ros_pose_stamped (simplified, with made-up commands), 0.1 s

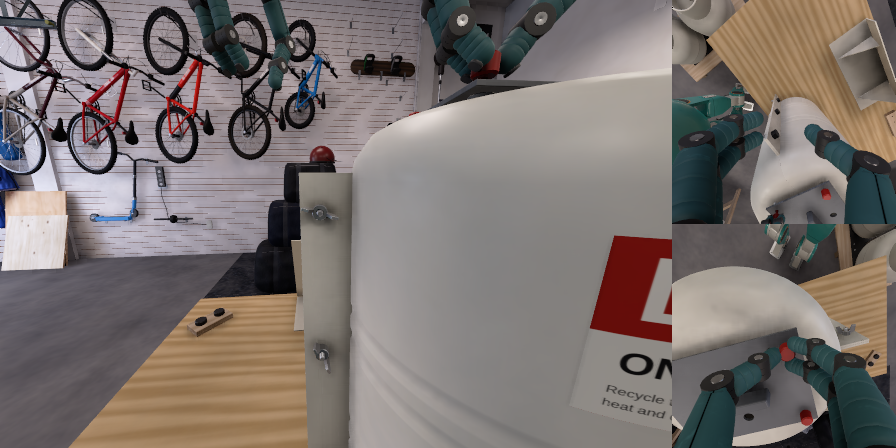R 384 91 1149, -2 4 -100, -53 85 5, 3, tips 0 -11 145, 12 12 146, -12 8 146. L 347 326 1191, 2 -1 -100, 99 15 2, 42, tips 0 30 145, 12 -29 146, -12 -29 147. Base. Head 40 12. Camera 178 60 1063, 75 63 -21, 64 -77 0
right_pose: {position: {x: 0.3836, y: 0.0906, z: 1.1495}, orientation: {x: 0.277, y: -0.961, z: -0.023, w: 0.003}}
right_gripper: {position: 0.0034}
right_thumb: {thumb_x: 0.0000, thumb_y: -0.0108, thumb_z: 0.1449}
right_index: {index_x: 0.0115, index_y: 0.0116, index_z: 0.1464}
right_middle: {middle_x: -0.0115, middle_y: 0.0079, middle_z: 0.1456}
left_pose: {position: {x: 0.3467, y: 0.3258, z: 1.1909}, orientation: {x: 0.650, y: 0.760, z: 0.003, w: 0.010}}
left_gripper: {position: 0.0416}
left_thumb: {thumb_x: 0.0000, thumb_y: 0.0298, thumb_z: 0.1454}
left_index: {index_x: 0.0115, index_y: -0.0287, index_z: 0.1464}
left_middle: {middle_x: -0.0115, middle_y: -0.0292, middle_z: 0.1465}
base: {forward: 0.0000, left: 0.0000, turn_left: 0.000}
head: {pan: 0.698, tilt: 0.208}

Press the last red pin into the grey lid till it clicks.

right_pose: {position: {x: 0.3836, y: 0.0906, z: 1.1445}, orientation: {x: 0.277, y: -0.961, z: -0.023, w: 0.004}}
right_gripper: {position: 0.0000}
right_thumb: {thumb_x: 0.0000, thumb_y: 0.0142, thumb_z: 0.1299}
right_index: {index_x: 0.0115, index_y: -0.0144, index_z: 0.1324}
right_middle: {middle_x: -0.0115, middle_y: -0.0081, middle_z: 0.1376}
left_pose: {position: {x: 0.3473, y: 0.3259, z: 1.1908}, orientation: {x: 0.650, y: 0.760, z: 0.003, w: 0.010}}
left_gripper: {position: 0.0417}
left_thumb: {thumb_x: 0.0000, thumb_y: 0.0306, thumb_z: 0.1454}
left_index: {index_x: 0.0115, index_y: -0.0288, index_z: 0.1463}
left_middle: {middle_x: -0.0115, middle_y: -0.0293, middle_z: 0.1464}
base: {forward: 0.0000, left: -0.0003, turn_left: 0.000}
